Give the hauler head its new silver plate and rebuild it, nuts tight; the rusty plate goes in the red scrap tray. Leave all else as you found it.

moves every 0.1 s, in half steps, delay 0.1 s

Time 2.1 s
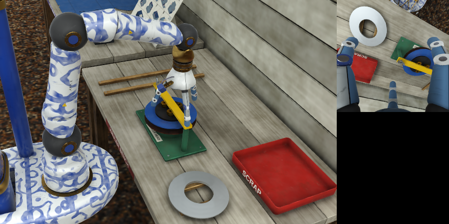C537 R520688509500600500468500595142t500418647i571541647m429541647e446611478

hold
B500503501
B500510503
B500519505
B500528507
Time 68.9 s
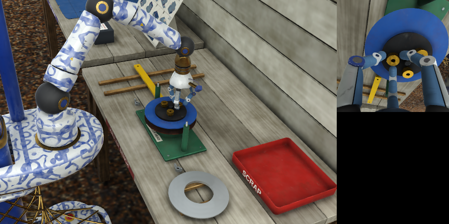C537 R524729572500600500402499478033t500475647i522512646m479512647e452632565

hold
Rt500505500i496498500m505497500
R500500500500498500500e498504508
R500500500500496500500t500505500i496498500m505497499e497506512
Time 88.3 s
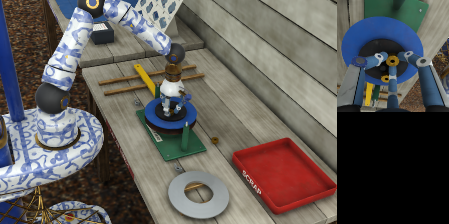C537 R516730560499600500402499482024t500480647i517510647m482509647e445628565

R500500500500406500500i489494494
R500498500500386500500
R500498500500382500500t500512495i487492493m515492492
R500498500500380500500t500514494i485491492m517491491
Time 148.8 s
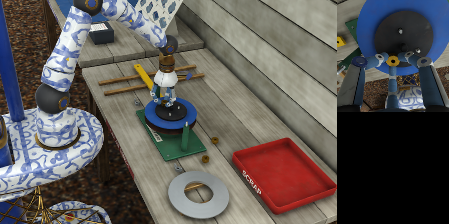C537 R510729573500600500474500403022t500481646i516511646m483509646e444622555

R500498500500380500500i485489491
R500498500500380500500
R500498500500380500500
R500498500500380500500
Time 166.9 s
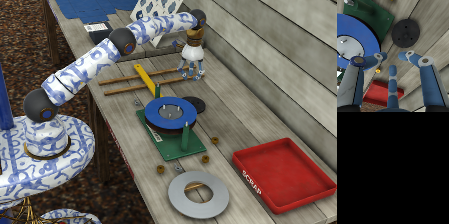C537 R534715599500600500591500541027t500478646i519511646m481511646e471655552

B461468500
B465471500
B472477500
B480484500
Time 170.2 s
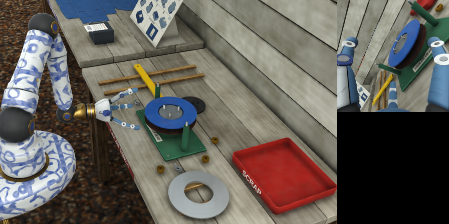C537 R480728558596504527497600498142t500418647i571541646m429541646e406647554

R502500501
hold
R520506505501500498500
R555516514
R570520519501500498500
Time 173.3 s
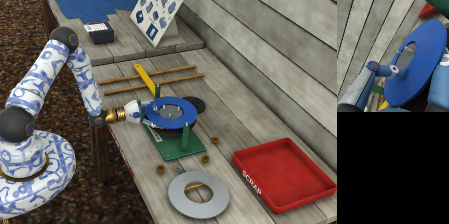C537 R507731566596492527508600502110t500520618i572544645m428544646e421660558

Rt500512474
Rt500512466i496494504
Ri495493504
Rm503493503
Ri494493504
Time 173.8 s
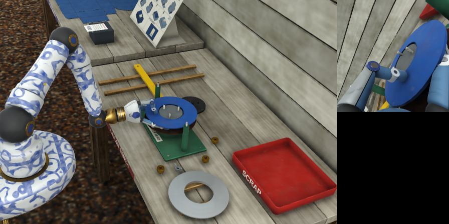C537 R507731566596491527509600503114t500521613i574546645m427547645e421660558

R500498500500498500500
R496492498503498488500
R492484498505500480500
R492478498506500478500
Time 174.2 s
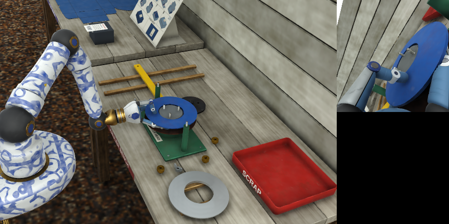C537 R507730566595483527516599505117t500523609i573550644m427550644e421663559

R492472498505500480500
R494470499506500483500
R495458498505500485500
R496442498505498485500
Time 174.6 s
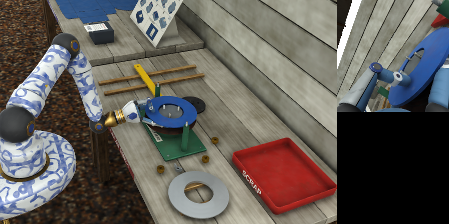C537 R505725566592471526528596508129t500526604i574560640m426560639e420667561

R497426497504500486500
R500410500503500488500
R500412500502500490500
R501428498502500490500
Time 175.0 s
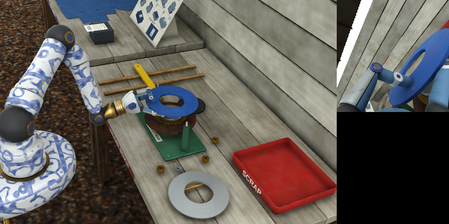C537 R505710566591466526532594509130t500527603i574561639m425561639e417658558

R501454498
R500476500503500493500
hold
hold
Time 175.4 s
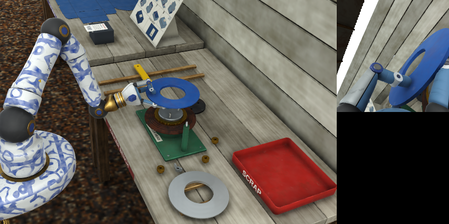C537 R505703565590465525534594509130t500527603i574561639m425561639e415651554

R501492498
R483492514501496494500
R451492544501488494500
R424492569502482495500
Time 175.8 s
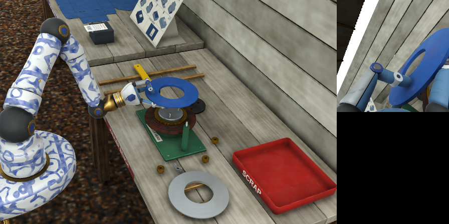C537 R502703567590465527534594510130t500527603i575561639m425561639e414651554

R414492577504480495500
R415492575503480493500
R417492576503480493500
R417492576503480495500
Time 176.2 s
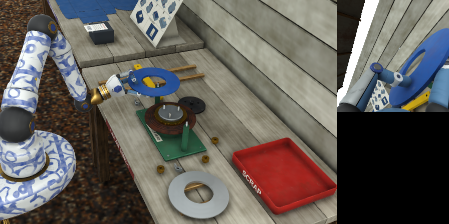C537 R484703584585465539532594515130t500527603i575561639m425561639e404649555

R417492574503480495500
R416492574503480493500
R417492576503480493500
R417496576503478495500
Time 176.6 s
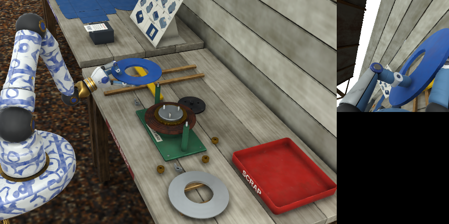C537 R464703603578465552529594520130t500527603i575561639m425561639e392648555

R417504574503480495500
R421520572503482495500
R427540568503482495500
R438560559504484495500
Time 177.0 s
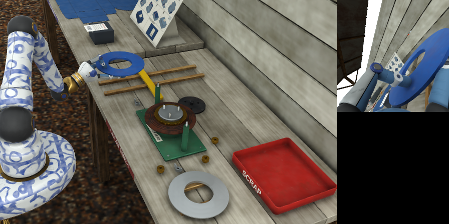C537 R449707616571465561527594523130t500527603i575561639m425561639e387651557

R445574552504486495500
R453584545502488496500
R464590536501490498500
R478586525497494501500
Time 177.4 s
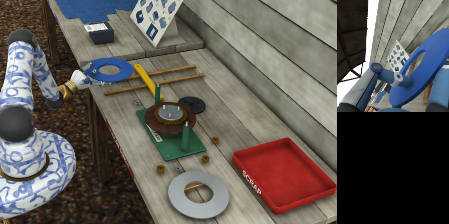C537 R436728628565465568524594525130t500527603i575561639m425561639e382672565

R492576512497498503500
R503556503493500506500
R506538501492500507500
R506524501490498508500
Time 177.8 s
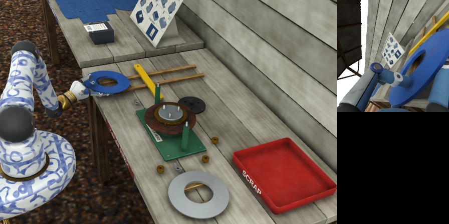C537 R435741630566473570519596520131t500527603i575561639m425561639e382680567

R505520503489498510500
R505522503485500513500
R505528504484500515500t500507476i495483507m504483507
R505524503485500513500t500508475i497486506m503487505
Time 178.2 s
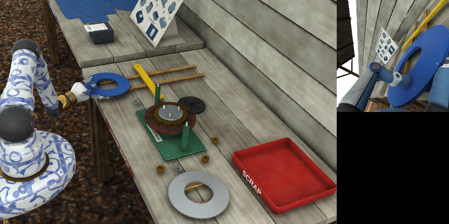C537 R436747631568486572509599511121t500524604i573555642m426553642e384678566

R505514503m502490504
hold
hold
R502510501t500508480i497492504m503495503
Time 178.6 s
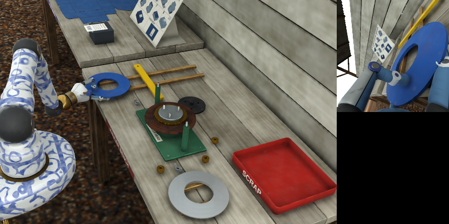C537 R436748632568488572508599509121t500524605i574553643m426553642e384677566

Rt500503493i499497501m501498501
Rt500499500i500501500m500499500
R501506498t500499500m500501500
R498510495493500506500t500499500m500501500
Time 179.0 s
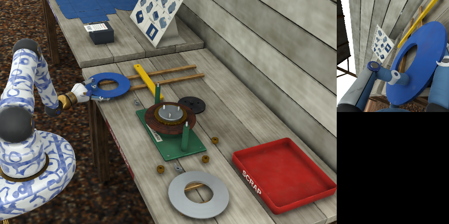C537 R436749632568489572507599508118t500522607i574551643m426551642e384678567

R493514490490500507500t500499500
R487512485490500507500t500484517i499500500m501499501
R481510480t500457532i499498501m502497502
R472508470t500437532i499496500m502495502
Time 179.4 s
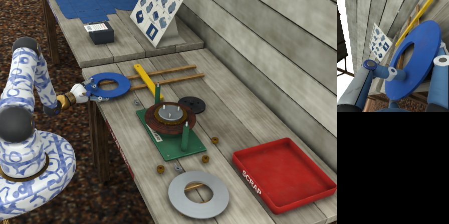C537 R435750630568493573504600505106t500512619i571546646m427546645e384676566

R465502462497500503500t500438520i500496501m502495502
R454488451496500505500t500449507i500496500m501496501
R450474446496500505500t500465502i500498500
R457468454496500505500t500477500
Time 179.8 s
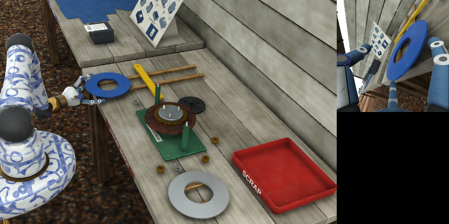C537 R427749621568497573502600502135t500437648i571541647m429541647e380672564

R470468469497502503500t500487499
R485478484
hold
R500500500500500500500
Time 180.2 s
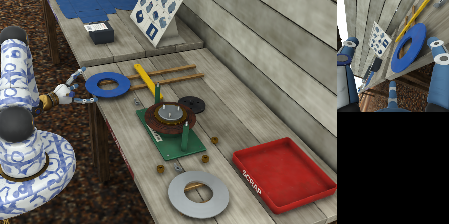C537 R421744615569500573500600500142t500419647i571541646m429541647e377663561

hold
R506498496500502500500t500503500i497498500m502499500
R538492480500508500500t500509500i492496500m507496500
R573486461500516500500t500512500i489494500m510494500
R593482450500520500500t500510500i490494500m510495500e547482502
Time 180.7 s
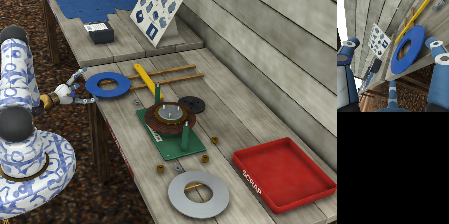C537 R424743614570500571500600500139t500423647i567538647m432539647e378663561

R596482449500522500500t500507500i490494500m509495500
R597482448500524500500t500505500i490494500m509495500
R597482448500524500500t500505500i490494500m509494500
R593488441500522500500t500506500i490494500m509494500
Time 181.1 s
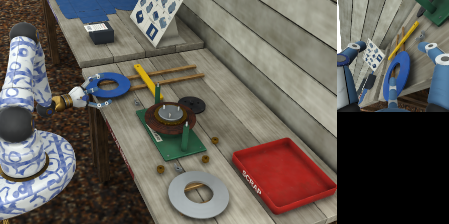C537 R447739602581500558500600500108t500435647i552530647m446531647e390658561

R589496435500522500500t500507500i490494500m509495500
R581504425500522500500t500508500i490494500m510495500
R572510419500522500500t500509500i490494500m510495500
R562518412500520500500t500509500i489494500m510494500
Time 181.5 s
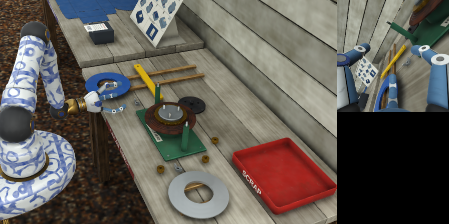C537 R464739589589500546500600500088t500443647i541524647m456525647e397658561

R555524409500518500500t500509500i489494500m510494500
R548528410500518500500t500509500i489494500m511494500
R542526418500516500500t500512500i489494500m511493500
R534522434500514500500t500512500i489494500m511493500
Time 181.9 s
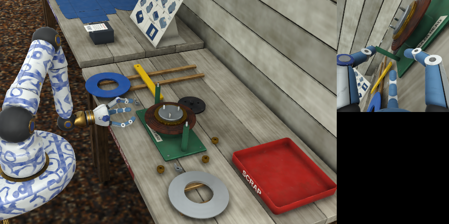C537 R477744567594500533500600500057t500456647i527516647m470518647e407667564

R526516453500510500500t500513500i489494500m511493500
R513508473500506500500t500513500i495497500m510494500
Rt500513499i496497499m506497499
Rt500510499i499499499m502499499
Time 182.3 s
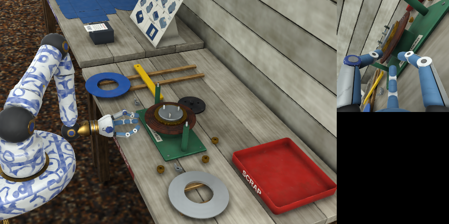C537 R482747559596500528500600500031t500470647i517510647m481511647e410670564

Rt500511495i483490491m517491491
Rt500501500i499500500m502499500
Rt500501500i499500500m501499500
Rt500514494i487492491m514492491
